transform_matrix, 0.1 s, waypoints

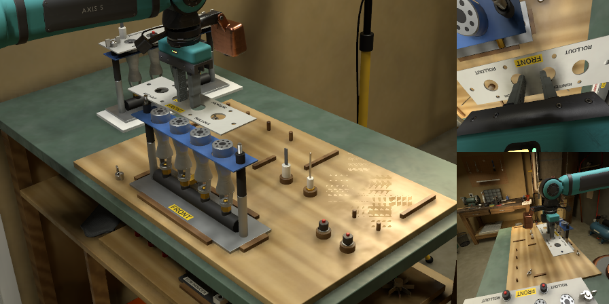R 703 120 1009, 0 0 -100, -26 97 0, 30. Camera 218 -1101 1608, 37 79 -48, 89 -44 -5
matrix: -0.965 -0.261 -0.002 0.703 -0.261 0.965 0.001 0.120 0.001 0.001 -1.000 1.009; gripper: 0.030

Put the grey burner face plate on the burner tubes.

matrix: -0.965 -0.262 -0.002 0.668 -0.262 0.965 0.002 0.026 0.002 0.002 -1.000 1.089; gripper: 0.000
